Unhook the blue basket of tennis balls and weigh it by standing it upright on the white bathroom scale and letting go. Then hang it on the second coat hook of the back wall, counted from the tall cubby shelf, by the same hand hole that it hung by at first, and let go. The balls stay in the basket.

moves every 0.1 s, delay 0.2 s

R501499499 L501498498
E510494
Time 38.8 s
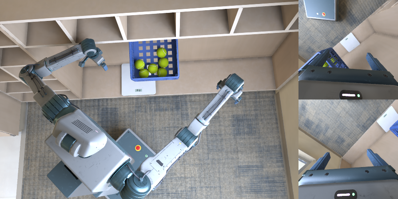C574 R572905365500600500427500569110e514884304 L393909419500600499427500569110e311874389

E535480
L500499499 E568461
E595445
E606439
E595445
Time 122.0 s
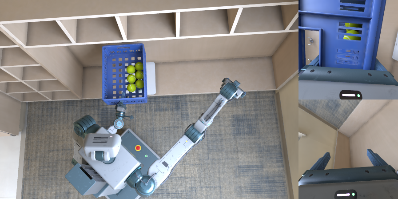C574 R589922383535586537427500569110e529942320 L414999405522493597499600507110e342999284

R499468498e500470500 L498462501e500473503
R500469498e500471500 L498465501e500473503
R500469498e500471500 L499464502e500473503
R500469498e500470500 L499464502e499473503
R499468497e500470500 L499462502e499473503
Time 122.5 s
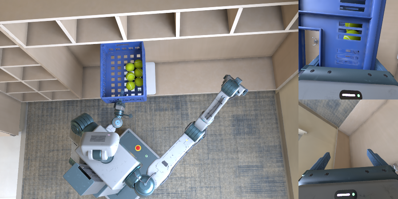C574 R589909383535586537427500569110e529930320 L413999405522493597500600508110e342999284

R499469497e500471500 L498464501e499473503
R499469497e500471500 L498464501e499473503
R500469498e500471500 L498465501e500473503
R500469498e500470500 L499464501e500473503
R500469498e500471500 L498464501e499473503
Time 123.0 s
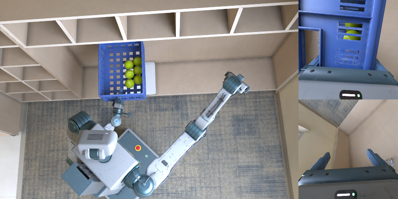C574 R588897383535586537427500569110e529917320 L414999405522493597499600507110e342986284

R499468497e500470500 L498463501e499473503
R499469497e500471500 L498463501e499473503
R499468497e500470500 L499463501e500473503
R499468498e500470500 L499463501e500473503
R499469498e500470500 L499464502e500473503
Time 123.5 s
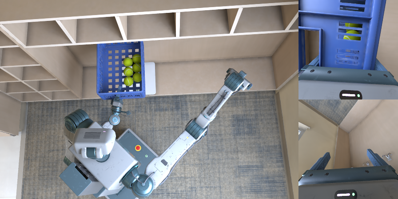C574 R589884383535586537427500569110e529905320 L414987405523493597500600507110e342974284

R499468498e500470500 L498463501e499473503
R499469497e500470500 L498463501e499473503
R500469497e500471500 L498464501e499473503
R500469497e500471500 L498464501e500473503
R500470497e500471500 L499465501e500473503
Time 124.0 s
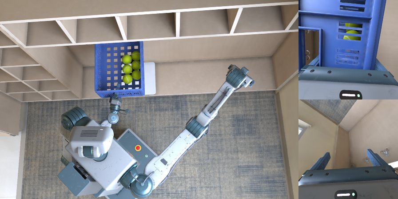C574 R588872383535586537427500569110e529893320 L414974405523493597500600508110e342961284

R499472498e500473500 L499467501e500473504
R499476498e499476500 L498470501e499474504
R499479498e499480500 L498474501e499479504
R499484497 L498478501e500486502
R499488497 L499483501e500493503
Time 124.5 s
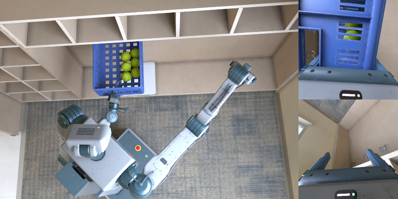C574 R589861384535586537427500569110e529882320 L413964405522493597499600508110e342949285

R500492497 L499487501
hold
hold
hold
L498485500
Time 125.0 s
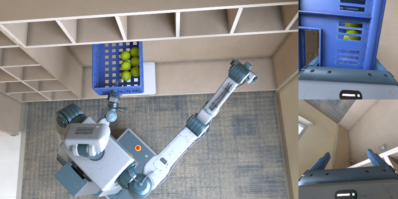C574 R589859384535586537427500569110e529879319 L414962405523493597499600508110e342947285

L498477500507499499500
L498465499506499498500
L497457499506499498500
L497451500
L496450502507499497500
L497453503506499497500
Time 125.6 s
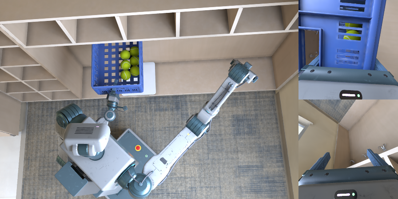C574 R589859384535586537427500569110e529879319 L414953404523496597499600505110e342945282

L497457505505499498500
L498463506505499499500
L498470506
L499479504
L499485503507500498500
